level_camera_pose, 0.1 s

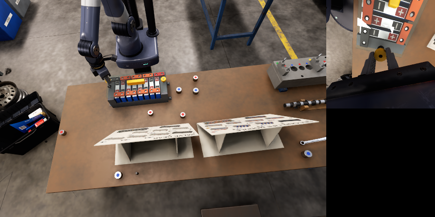R -355 728 545, 0 100 -1, 57 0 -82, 27. Base. Camera 1756, -6 90 44, 100 7 0
R411682386500600499557500418027 B500500500

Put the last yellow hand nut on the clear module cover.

R409685385501600500557499418000
